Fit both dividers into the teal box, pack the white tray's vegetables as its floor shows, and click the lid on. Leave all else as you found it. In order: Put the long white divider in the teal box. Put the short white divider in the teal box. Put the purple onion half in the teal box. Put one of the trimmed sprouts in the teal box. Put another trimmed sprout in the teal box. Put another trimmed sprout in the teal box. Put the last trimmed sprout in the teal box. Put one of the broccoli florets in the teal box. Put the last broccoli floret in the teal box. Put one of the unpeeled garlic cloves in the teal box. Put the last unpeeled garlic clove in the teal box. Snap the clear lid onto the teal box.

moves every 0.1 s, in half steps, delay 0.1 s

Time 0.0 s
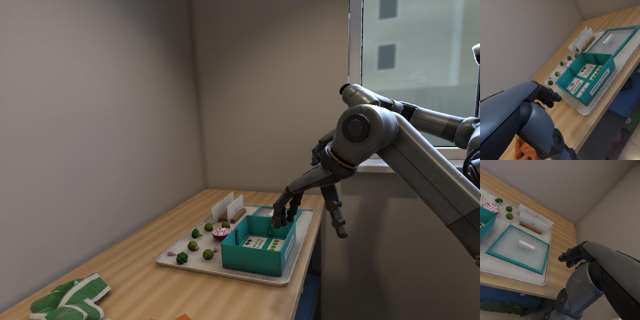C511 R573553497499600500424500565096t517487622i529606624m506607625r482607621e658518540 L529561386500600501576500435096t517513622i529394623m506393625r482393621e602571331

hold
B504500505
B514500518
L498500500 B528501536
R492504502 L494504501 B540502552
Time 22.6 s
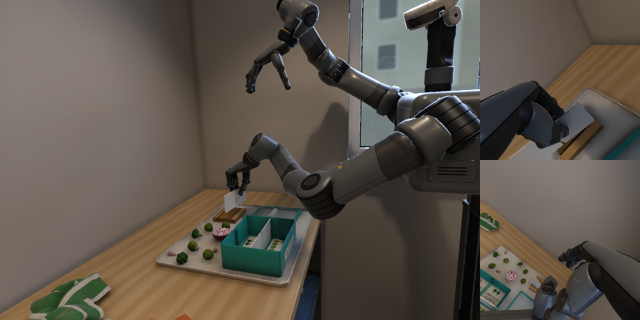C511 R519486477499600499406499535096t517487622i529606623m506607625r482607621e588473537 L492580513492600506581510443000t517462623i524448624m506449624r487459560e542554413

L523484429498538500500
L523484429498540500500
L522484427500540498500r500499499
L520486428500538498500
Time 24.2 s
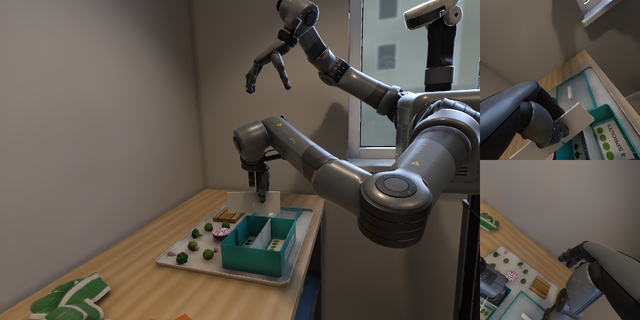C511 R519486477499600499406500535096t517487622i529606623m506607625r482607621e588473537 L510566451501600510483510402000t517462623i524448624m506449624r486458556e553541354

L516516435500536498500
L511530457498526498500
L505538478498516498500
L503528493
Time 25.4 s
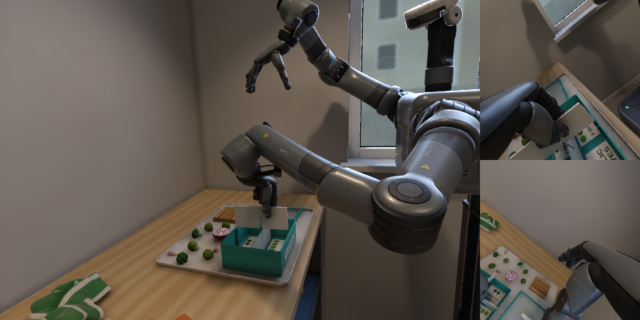C511 R519486477499600499406499535096t517487622i529606623m506607625r482607621e588473537 L513574440510599508460511409000t517462623i524448624m506449624r486458556e556542352

L496510501500500498500
L496508501
L498506500501500504500
L502510500502500508500
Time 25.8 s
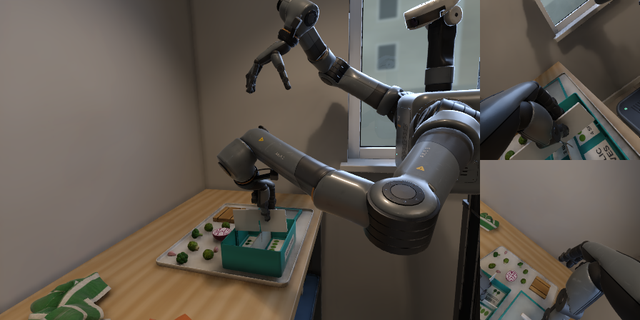C511 R520486477499600499406499535096t517487622i529606623m506607625r482607621e588473537 L512576441511599508460511409000t517462623i524448624m506449624r486458556e555544353

L504514499504500509500
L504516499504500507500
L504520499
L502522500500500502500
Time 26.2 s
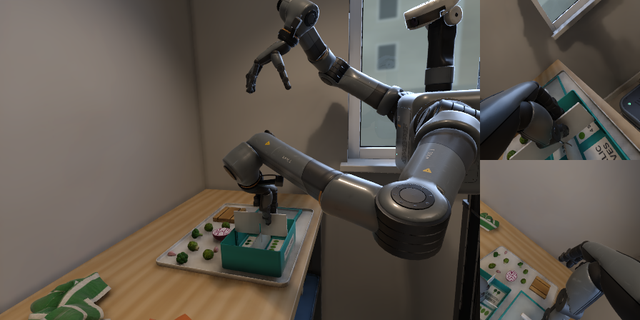C511 R520486477499600499406499535096t517487622i529606623m506607625r482607621e588473537 L513579440505599510460511409000t517462623i524448624m506449624r486458556e557544351

L502516500
hold
hold
hold
L500516502
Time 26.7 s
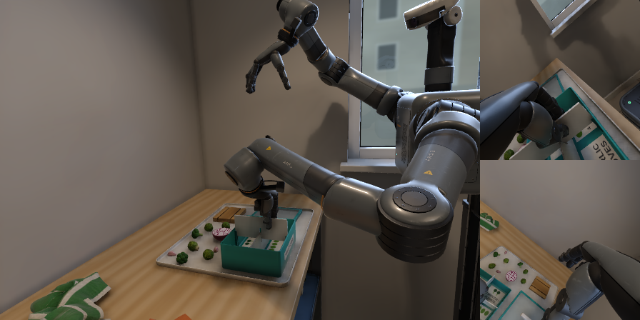C511 R519486477499600499406499535096t517487622i529606623m506607625r482607621e588473537 L513582440505599510460511409000t517462623i524448624m506449624r486458556e558545351

L498532502
L500538500
L500536500
L500530502
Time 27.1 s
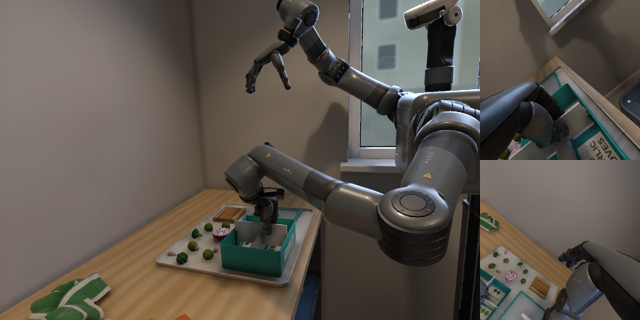C511 R519486477499600499406499535096t517487622i529606623m506607625r482607621e588473537 L513587440505599510460511409000t517462623i524448624m506449624r486458556e559547351

L500522502500500502500
L500516500m500508496
L500514500
hold
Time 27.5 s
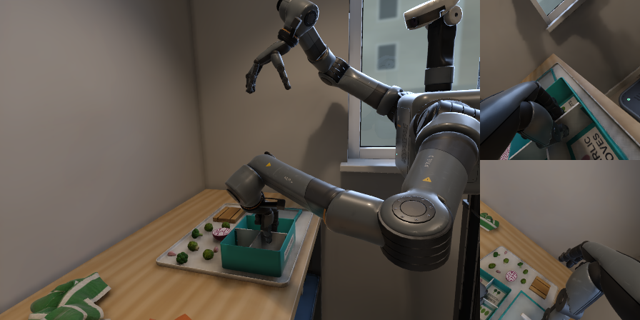C511 R519486477499600499406499535096t517487622i529606623m506607625r482607621e588473537 L513593440504599510460511409000t517462623i524448624m506449624r486458556e560549352

hold
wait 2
L500500500t501489497i500506498m500504498
L500498500t499500500i500501500m500501500
L500496500t500501500i500499500m500499500
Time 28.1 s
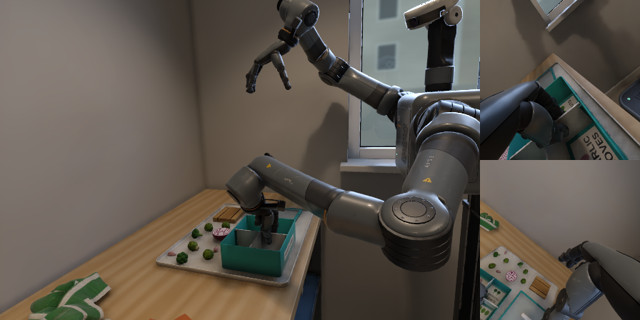C511 R520486477499600499406499535096t517487622i529606623m506607625r482607621e588473537 L513593441504599510460511409000t517463623i524448625m506449624r486458556e560550352

R500500500 L500492500t500501500i500498500m500498500
L500476500t500501499i500498499m500498499
L500458502t500502500i500497500m500497500
L495442505498494500500t500509500i501490500m500489500r500501504e485472497
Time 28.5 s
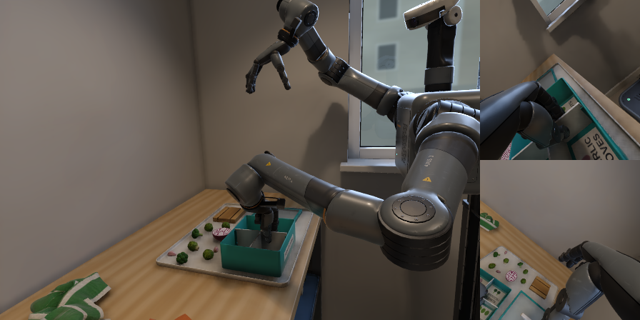C511 R519486477499600499406500535096t517487622i529606623m506607625r482607621e588473537 L513591441504599510460511409002t517465623i524446624m506447624r486458556e559549352

L487436513494488501500i501489500m500488500r500502506
L469454526490478502500t500506500i501491500m500491500r500502508
L457478535488472503500t500501500
L455494535490474502500r500500504
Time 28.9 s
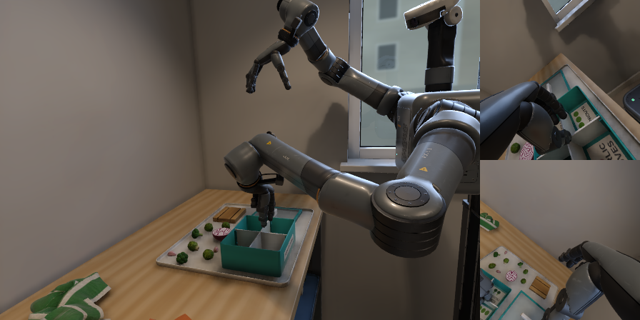C511 R520486477499600499406499535096t517487622i529606623m506607625r482607621e588473537 L509579443502600506468506405021t517473623i525436624m506435624r487460562e555544353

L465502528492480502500
L481504517r500500502
L495502505498496502500
hold
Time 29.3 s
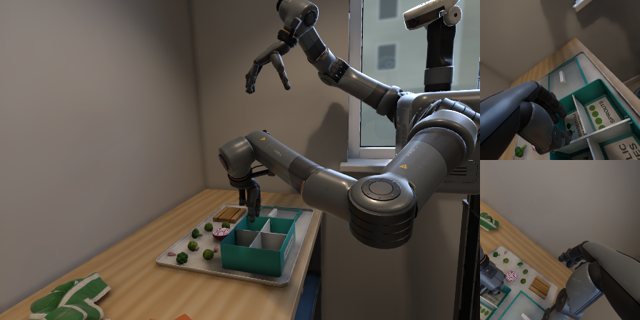C511 R519486477499600499406499535096t517487622i529606623m506607625r482607621e588473537 L502579449501600500482500402021t517472623i525434624m506435624r487460566e550544358

L502498498500500500500
hold
hold
hold
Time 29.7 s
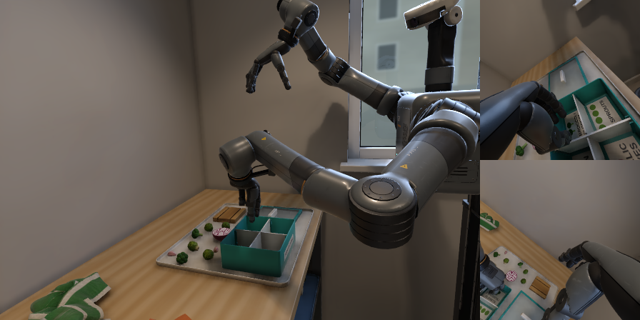C511 R519486477499600499406499535096t517487622i529606623m506607625r482607621e588473537 L502579449501600500482500402021t517472623i525434624m506435624r487460567e550543358

Lm500499501
Lt500504501i501494502m500503498
Lt500516502i502481503m500515487
Lt500530501i503469501m500523467
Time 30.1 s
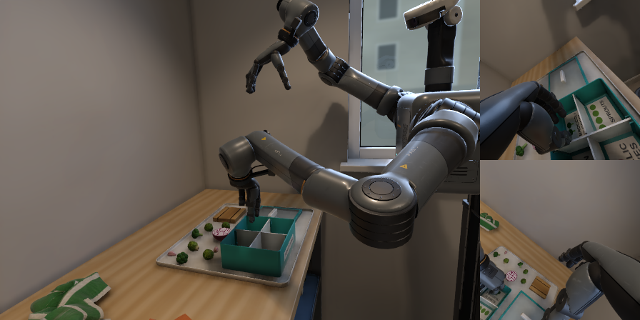C511 R520486477499600499406499535096t517487622i529606623m506607625r482607621e588473537 L502579449501600500482500402024t517474624i526431626m506436623r487460567e550543358

Lt500534498i503469498m500518457
Lt500527496i502478496m500508469
Lm500501485
Lm500500495
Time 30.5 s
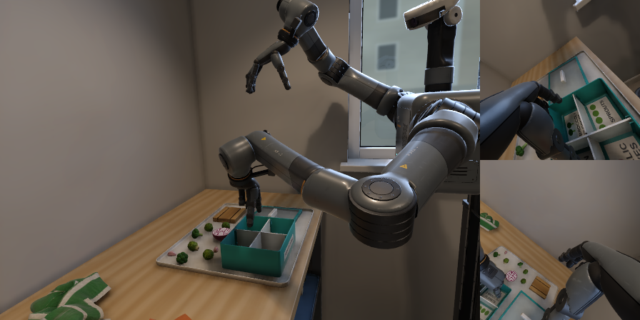C511 R519486477499600499406499535096t517487622i529606623m506607625r482607621e588473537 L502579449501600500482500402066t517509623i529397625m506457580r487460567e550543358

Lm500499496
hold
Lm500499498
hold
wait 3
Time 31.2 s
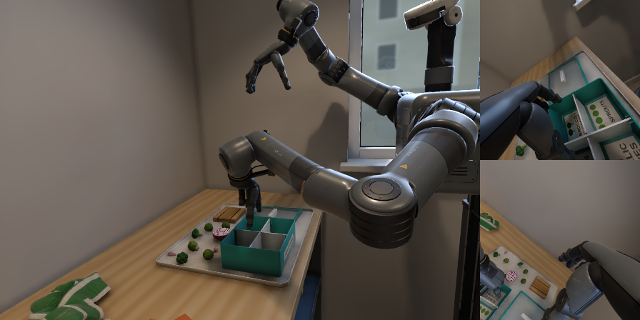C511 R519486477499600499406499535096t517487622i529606623m506607625r482607621e588473537 L502579449501600500482500402070t516513622i529397624m506456575r487460567e550543358

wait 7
L480502513500490500500t501489502i500503501
L459504526500480500500t500488502i499509501
L445506537500474500500i499511500
L434506544500468502500t500494500i499509499
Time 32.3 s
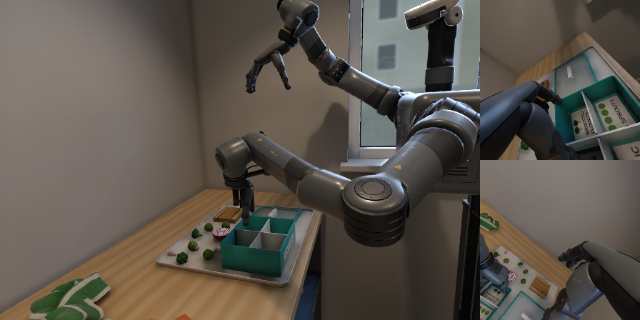C511 R520486476499600500406499535096t517487622i529606623m506607625r482607621e588473537 L496579452501600500492500400057t517503624i528403626m506456575r487460567e548544361

L430506545500466502500t500499500i500500499
L432510544502464502500t500488500i500503500m500500498r500500498
L441524540500464502500t500497500i500501500m500500499r500499500
L450538532500468502500t500490501i499511500m500500499r500500499
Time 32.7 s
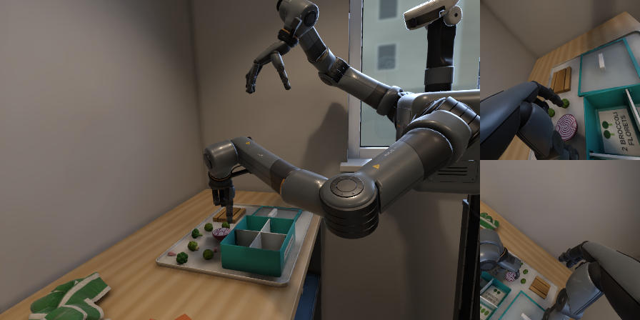C511 R519486477499600499406499535096t517487622i529606623m506607625r482607621e588473537 L482582462501600500517500401047t517496624i528409626m506456574r487460566e543545371

L468542520500478502500t500504500i500499499m500500501r500500501
L486538509
L497522503500496502500
hold
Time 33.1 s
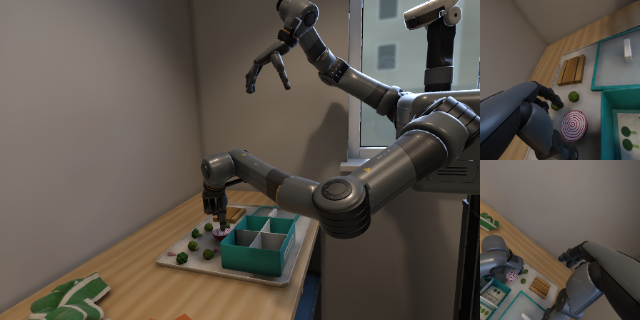C511 R519486477499600499406499535096t517487622i529606623m506607625r482607621e588473537 L476590466500600500530500405048t517497624i528410625m506456575r487460567e542549377

hold
hold
L504518507
L505534513
